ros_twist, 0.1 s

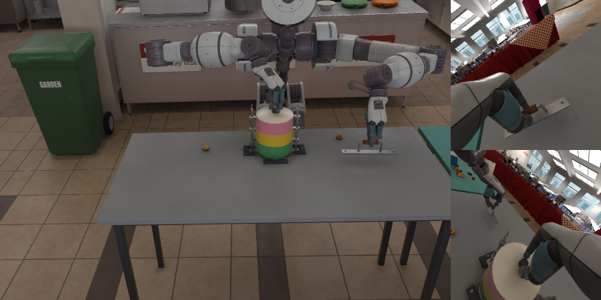R 652 -83 212, 5 3 -100, 86 51 6, 10, tips 21 37 153, 23 80 155, 9 55 79. L 757 288 108, 5 0 -100, -100 3 -5, 4, tips 21 -40 153, 24 -74 154, 9 -55 79. Camera 2251 -185 1001, -85 -6 -53, -4 100 -4

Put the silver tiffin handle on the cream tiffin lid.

right_twist: {linear: {x: 0.001, y: 0.000, z: 0.053}, angular: {x: 0.00, y: 0.00, z: 0.00}}
right_gripper: {position: 0.019}
right_thumb: {thumb_x: -0.001, thumb_y: -0.053, thumb_z: 0.000}
right_index: {index_x: 0.000, index_y: 0.042, index_z: 0.000}
right_middle: {middle_x: 0.000, middle_y: 0.005, middle_z: 0.040}
left_twist: {linear: {x: -0.056, y: -0.206, z: 0.130}, angular: {x: -0.05, y: -0.03, z: 0.05}}
left_gripper: {position: 0.000}
left_thumb: {thumb_x: 0.000, thumb_y: 0.000, thumb_z: 0.000}
left_index: {index_x: 0.000, index_y: 0.000, index_z: 0.000}
left_middle: {middle_x: 0.000, middle_y: 0.000, middle_z: 0.000}
